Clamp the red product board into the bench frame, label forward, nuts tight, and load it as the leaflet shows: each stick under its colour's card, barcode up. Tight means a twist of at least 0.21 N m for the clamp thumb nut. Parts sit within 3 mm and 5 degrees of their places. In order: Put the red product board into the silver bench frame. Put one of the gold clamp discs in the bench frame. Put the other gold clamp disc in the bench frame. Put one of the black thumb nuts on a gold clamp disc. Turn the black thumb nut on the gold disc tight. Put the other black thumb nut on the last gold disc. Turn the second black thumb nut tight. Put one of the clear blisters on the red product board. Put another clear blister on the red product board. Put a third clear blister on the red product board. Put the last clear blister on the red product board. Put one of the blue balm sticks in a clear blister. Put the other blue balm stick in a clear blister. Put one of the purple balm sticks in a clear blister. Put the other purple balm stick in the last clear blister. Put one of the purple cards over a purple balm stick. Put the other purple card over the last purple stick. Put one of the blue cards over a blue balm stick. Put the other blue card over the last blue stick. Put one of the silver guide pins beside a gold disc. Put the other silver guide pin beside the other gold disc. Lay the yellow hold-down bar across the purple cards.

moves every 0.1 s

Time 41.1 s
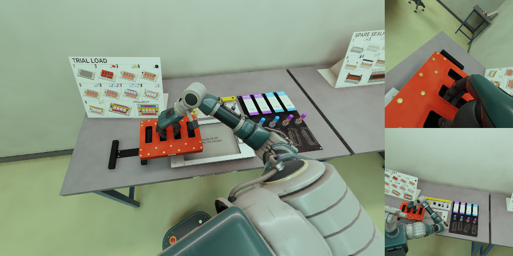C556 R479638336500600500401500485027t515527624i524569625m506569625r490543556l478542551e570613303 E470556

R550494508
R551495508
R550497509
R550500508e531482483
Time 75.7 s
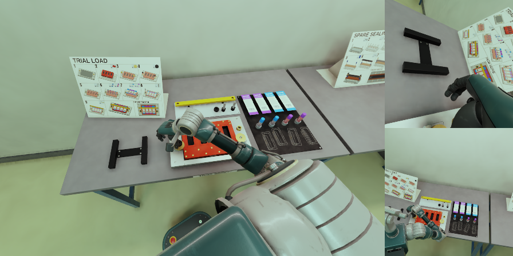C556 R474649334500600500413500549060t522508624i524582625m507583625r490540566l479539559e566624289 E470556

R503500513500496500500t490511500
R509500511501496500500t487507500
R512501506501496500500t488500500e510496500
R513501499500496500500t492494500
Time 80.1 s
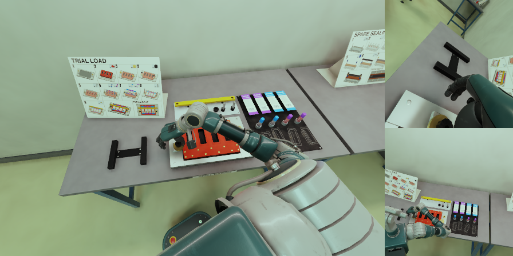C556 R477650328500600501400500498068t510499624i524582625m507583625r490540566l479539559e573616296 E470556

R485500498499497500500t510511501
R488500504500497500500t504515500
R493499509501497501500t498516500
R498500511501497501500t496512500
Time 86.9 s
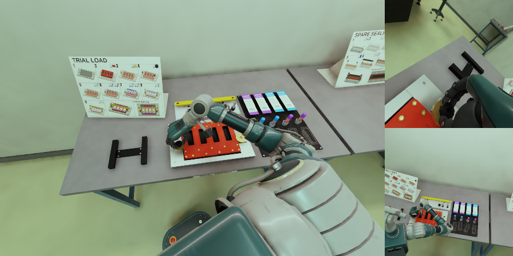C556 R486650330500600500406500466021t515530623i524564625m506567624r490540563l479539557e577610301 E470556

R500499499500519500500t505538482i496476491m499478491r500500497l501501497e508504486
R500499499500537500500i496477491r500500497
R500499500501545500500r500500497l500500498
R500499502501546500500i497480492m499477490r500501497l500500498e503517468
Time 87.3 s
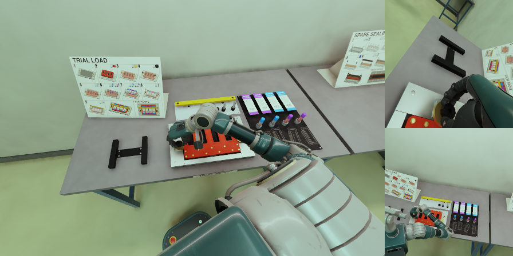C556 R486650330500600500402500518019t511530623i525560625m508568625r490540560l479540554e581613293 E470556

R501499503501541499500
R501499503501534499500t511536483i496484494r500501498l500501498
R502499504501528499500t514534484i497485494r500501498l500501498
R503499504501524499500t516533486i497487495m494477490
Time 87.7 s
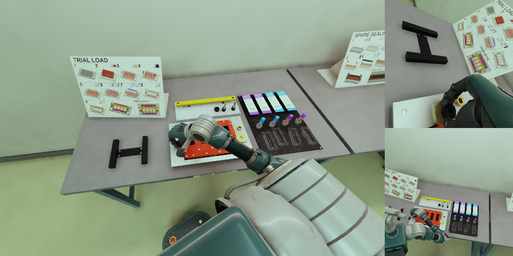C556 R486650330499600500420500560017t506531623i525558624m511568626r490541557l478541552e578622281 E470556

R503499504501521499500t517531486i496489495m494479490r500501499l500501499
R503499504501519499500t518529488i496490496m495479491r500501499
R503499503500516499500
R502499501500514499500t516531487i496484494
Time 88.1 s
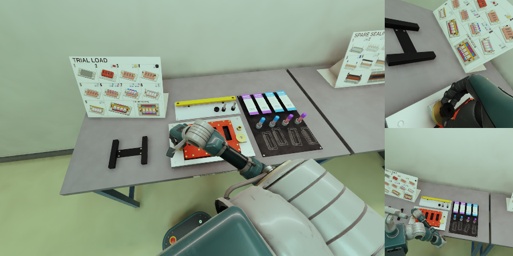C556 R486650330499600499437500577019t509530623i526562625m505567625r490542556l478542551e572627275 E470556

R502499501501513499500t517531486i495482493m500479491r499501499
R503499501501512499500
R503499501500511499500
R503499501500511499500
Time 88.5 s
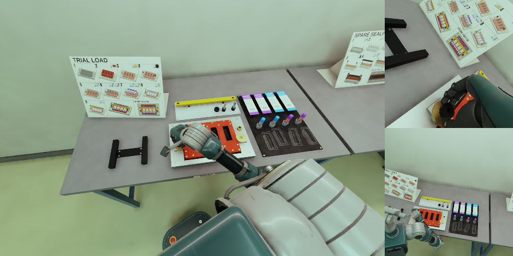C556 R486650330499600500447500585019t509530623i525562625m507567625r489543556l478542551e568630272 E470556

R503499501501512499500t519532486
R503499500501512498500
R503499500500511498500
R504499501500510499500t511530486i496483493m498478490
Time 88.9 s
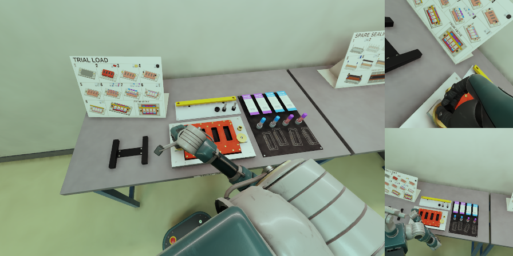C556 R485650330499600500461499592000t529549616i523558624m506565625r489543556l478542551e564632269 E470556

R506499501500509499500t492518491i497486494m499482492
R507499498500508499500t491508497i497485494m499482492
R507499497500508498500t491507498i498485495m499484493
R508499497500508498500t491506498i498486495
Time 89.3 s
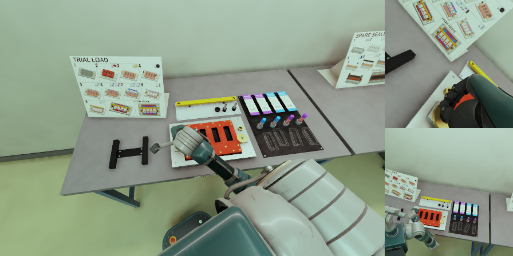C556 R485649330499600500471499596000t528551617i523557625m505564625r489543556l478542551e560633266 E470556

R508500497500507499500t491503499i499488496m500485494
R508500497500506499500t490499501i498491496m500487495
R508500497500506498500t489495503i499492498m500489496
R508500497499506498500t489492504i499494498m499490496
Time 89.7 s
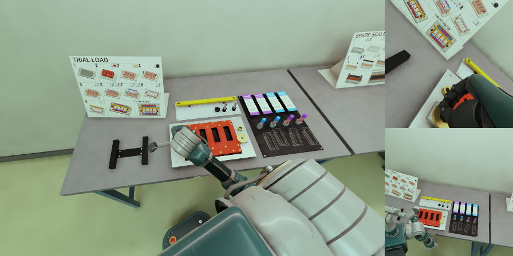C556 R485649330499600501479499598000t528551617i524558625m506565626r489543556l478542551e558634265 E470556

R508500497499505499500t489490504i499495498m500491496
R508501497t488488505i499496499m500492497
R508501497500502498500t488487505i499497499m500493497
Rt488488505i499496499
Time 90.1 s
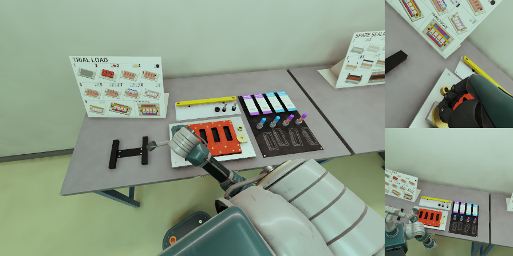C556 R485649330499600501482499598000t529549617i524558625m507565626r489543556l478542551e556635264 E470556

hold
R508502497499501499500t488489504m499492497
Rt488490504i499495498
hold
Rt491491505
Rt491486505i499499499m500495497r500499502l500500501
Rt491478507i500508500m500502499r500498506l501498503
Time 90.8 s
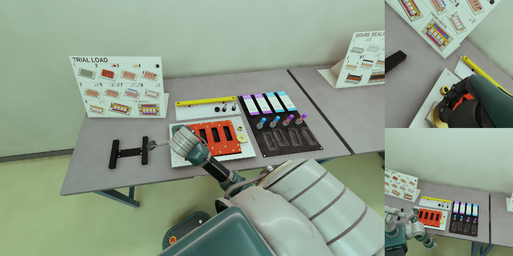C556 R486649330499600501483499598000t530549617i524559625m507565626r490542557l478542552e556635264 E470556

Rt490472507i501513500m500507499r500499506l501498505
Rt488470507i500513500m500508500r500498508
Rt484468506i500508500
Rt485474503i499502500m500502500l500500502
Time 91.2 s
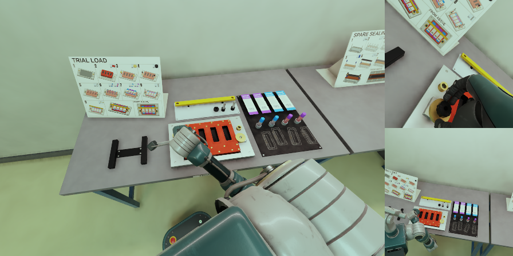C556 R486649331500600500483500599040t518518624i524573625m507572625r490540565l478540556e555635265 E470556

Rt492495500
Rt498505500l500500502
R498499498t501508500
Rt502505500
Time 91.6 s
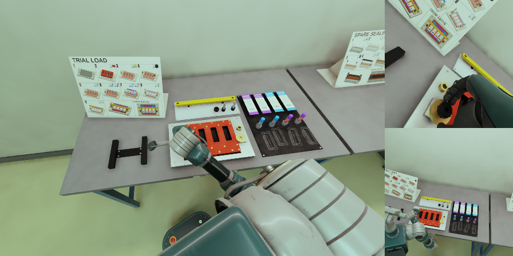C556 R486650331500600500483500599038t514519624i523572625m506572625r490540566l478540558e555635265 E470556

R500498498l501500501
R500497499
R499496499
R499493499t500501500l500499501
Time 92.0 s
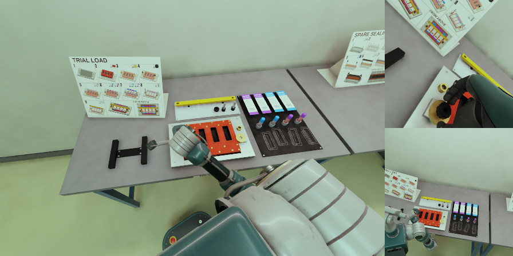C556 R486648331500600500483500599037t515521624i523572625m506572625r490540566l479540559e554635265 E470556

R500490498
R502488500500499500500t500499500i500502500m500502500
R509488510500495500500
R518490522500491500500m500501500
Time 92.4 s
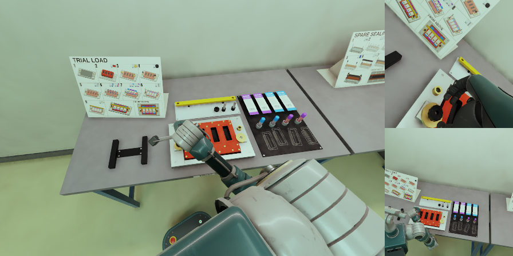C556 R489643334500600500478500598039t515520624i523574625m507574625r490540566l478539560e555634269 E470556

R525495531500488500500
R529500535500487500500
R530502535501486500500
R530503535501487500500
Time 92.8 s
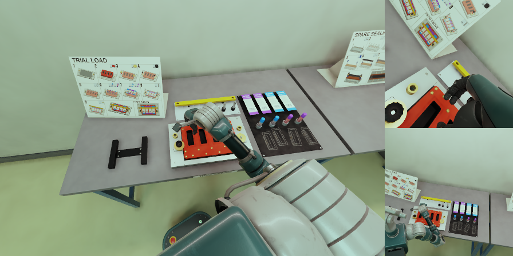C556 R501644349501600500458500591039t515520624i523574625m507574625r490540566l478539560e568628276 E470556

R530504536500487500500
R530504536500487501500
R530504536501488501500
R530504535501488500500
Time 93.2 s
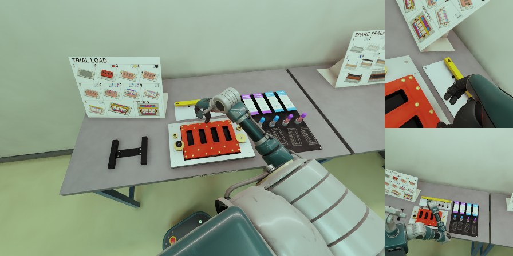C556 R514646366500600500442500581039t515520624i523574625m507574625r490540566l478539560e578619284 E470556

R530504535500487500500
R530504536500487500500
R530504536501487500500
R528504534501487500500
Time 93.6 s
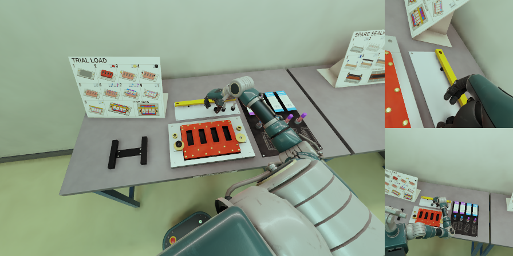C556 R527648382500600500427500568039t515520624i523574625m507574625r490540566l478539560e583611293 E470556

R524503528501488500500
R518501521501490500500
R509500510
R502499501
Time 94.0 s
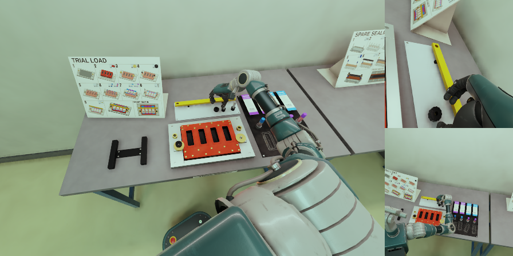C556 R534648390500600500419500559039t515520624i523574625m507574625r490540566l478539560e581607300 E470556

R500499498500500500500
hold
hold
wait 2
R499499498
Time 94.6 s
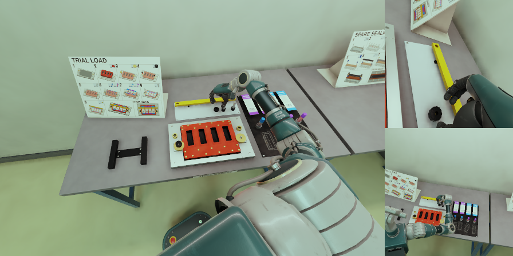C556 R534648390500600500419500559039t515520624i523574625m507574625r490540566l478539560e581607300 E470556

R498499498
hold
hold
hold
R500507498
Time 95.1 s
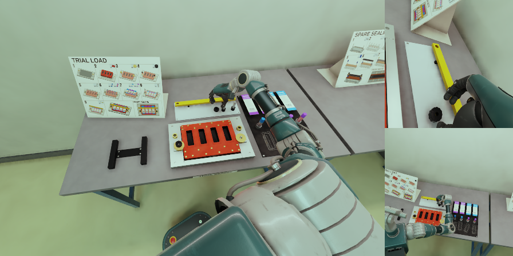C556 R533648390500600500419500559039t515520624i523574625m507574625r490540566l478539560e581607300 E470556

R500515498
R499518498
R499515498
R500513497
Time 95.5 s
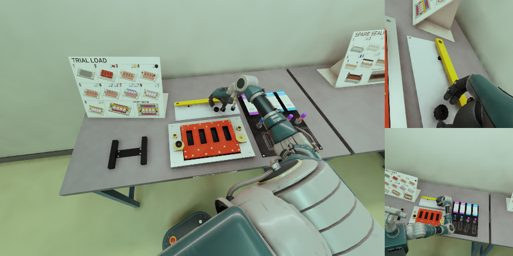C556 R533655389500600500419500559039t515520624i523574625m507574625r490540566l478539560e579609299 E470556

R500510498
R500505498
R499501499
hold
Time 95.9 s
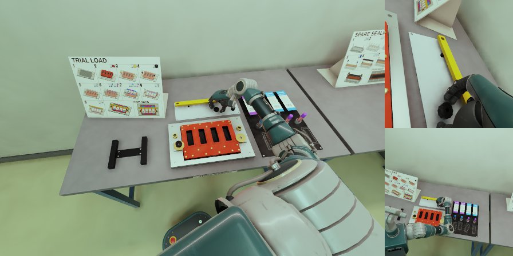C556 R533659389500600500419500559039t515520624i523574625m507574625r490540566l478539560e579610299 E470556

Rt500503500i500498500m500497500
Rt500509500i500492500m500492500
Rt500512500i500488500m500488500
Rt500510500i500489500m500490500
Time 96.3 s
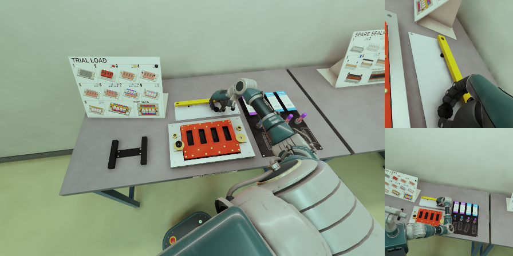C556 R533658389500600500419500559024t515527625i524566626m507566626r490540566l478539560e579610299 E470556

R500499498t501504499i500499499m500498499l501500499
Rt502513496i499497498m499497497r500500497l501501498
Rt503521493i499494497m499493496l501500497
Ri499492497r500500497l501500497
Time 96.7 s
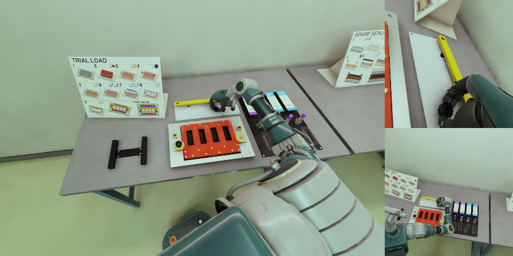C556 R533659389500600500419500559022t516530624i524567625m506566625r490540564l479539557e579610299 E470556

Rt501519494i499488497m500489496r500500497l501500497
Rr500500497
Rr500500497l500500498
Rr500501497l500500498
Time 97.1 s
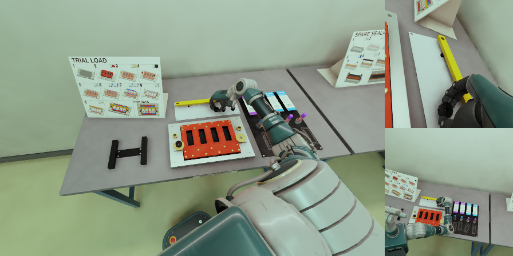C556 R533659389500600500419500559022t516529624i525566625m506565625r490539560l479539554e579610299 E470556

hold
Ri498490497r500501498l500501498
R499496499
R500492498500499500500
R502484495500497500500r500501498l500501499
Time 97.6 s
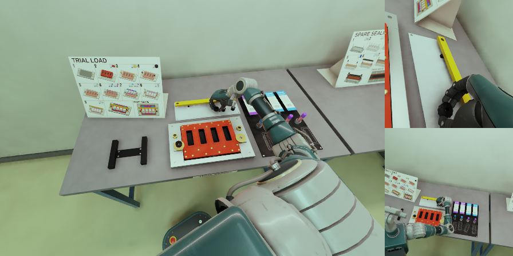C556 R533657389500600500419500558022t516529624i524566625m506565625r490540558l478540552e579609299 E470556

R504479490500494500500
R508480482500489500500
R511483476500485500500t500519494r500502499l500501499
R513487472500483500500e515494489
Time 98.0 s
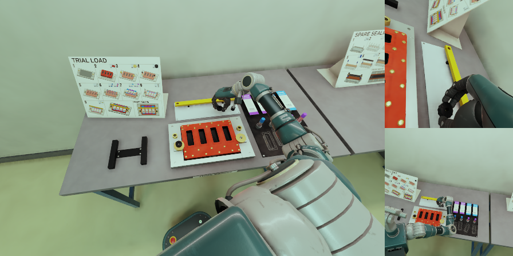C556 R536650384500600500412500548022t516529624i524566625m506565625r490541556l478541551e586606297 E470556

R513490471500483500500
R513492470500483500500
R513492470500482500500
R514493470499482500500
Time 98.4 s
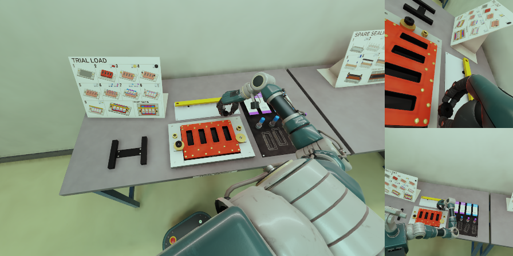C556 R542646370500600501402500520022t515529624i524566625m506566625r490543556l478542551e592603291 E470556

R514494470499483500500
R513495469499483500500
R514495469499483500500
R514495470500483500500
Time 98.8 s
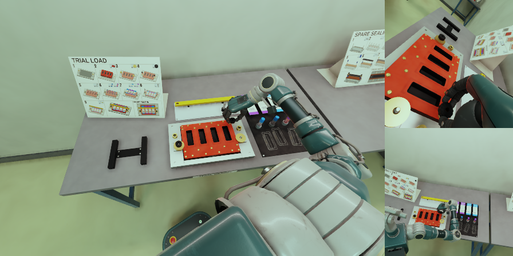C556 R549643357500600500400500494022t515529624i524566625m506566625r490543556l478542551e598600285 E470556

R513496471500483500500
R513497472499483500500
R512498473499483500500
R509500478499486500500
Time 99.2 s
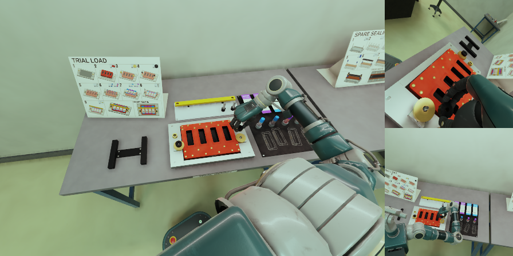C556 R554642346500600501405500469022t515529624i524566625m506566625r490543556l478542551e602597280 E470556

R506502484500489500500
R503502491
hold
R500499499499500499500
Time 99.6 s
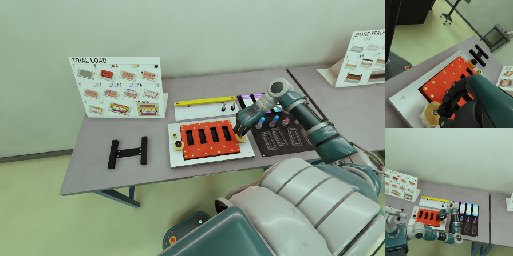C556 R556643342500600501408500460022t515529624i524566625m506566625r490543556l478542551e603597278 E470556

hold
R499500499500500500500
R499501498
R499506497501500500500
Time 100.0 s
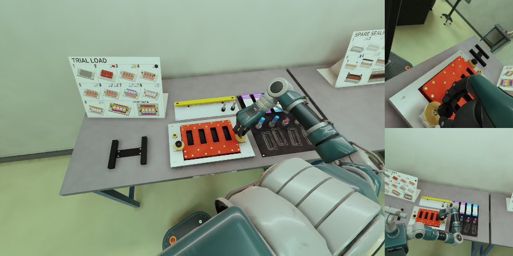C556 R556643342500600500409500460022t515529624i524566625m506566625r490543556l478542551e603597278 E470556

R500512496502500499500
R500512496
R499509497501503499500
R499505499501521500500
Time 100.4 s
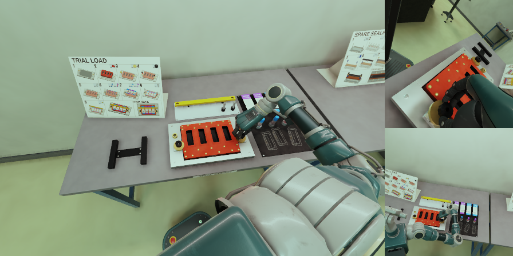C556 R556648341501600502408502461022t515529624i524566625m506566625r490543556l478542551e602599276 E470556

R499501499501541501500
R500500499501550501500i498489497m500491497
R500501499500552501500
R500501500500553501500
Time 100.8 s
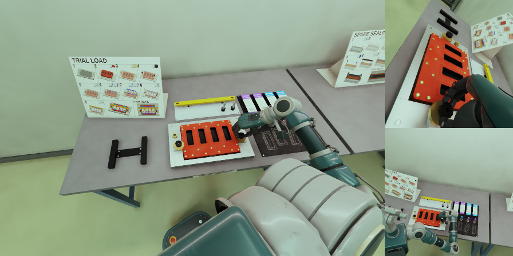C556 R556648341501600502404500528022t514529624i524566625m507566625r490543556l478542551e599607258 E470556

R500500500501549500500t503520493e479521459
R500500500501530500500
R499500501501511500500
hold
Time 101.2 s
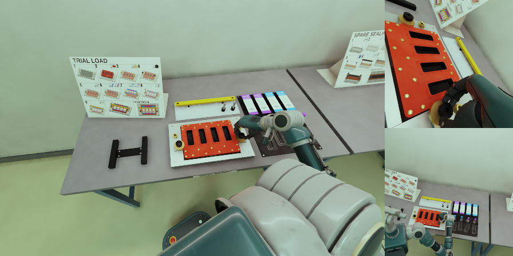C556 R557648341501600502427499568022t514529624i524566625m507566625r490543556l478542551e594613247 E470556

hold
R499500500500500500500t501515496i498492498m500493498
Rt500505499i499497499m500498499
Rt500499500i500501500m500501500
Rt500499500i500501500m500501500
Rt500499500i500502500m500502500
Rt500498500i500502500m500502500
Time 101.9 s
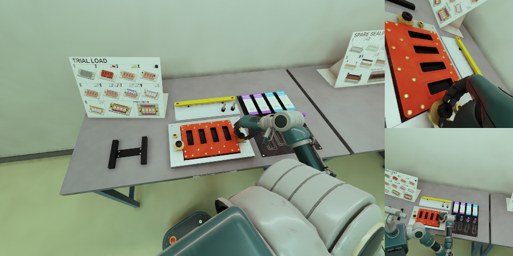C556 R557648341501600502427499568027t515526624i524568625m507568625r490543556l478542551e594613247 E470556

Rt500494500i500506500m500506500r500499501l500499501
Rt500488500i500511500m500511500r500499502
Rt500487500i500512500m500513500r500498506l501498505
Ri499508500r500499504l501499504
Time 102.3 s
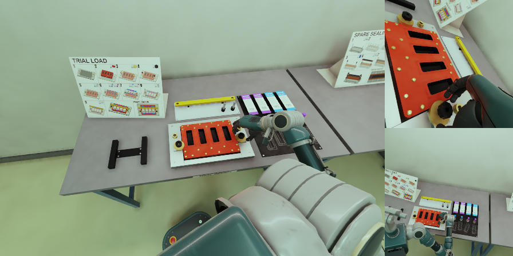C556 R556649341501600502427499568051t515514624i524580625m507580625r490541560l478540554e593613247 E470556

Rr500499503l501499506
Rm499501500r500498503
Rr500498503l500499504
Rr500500502l500500502
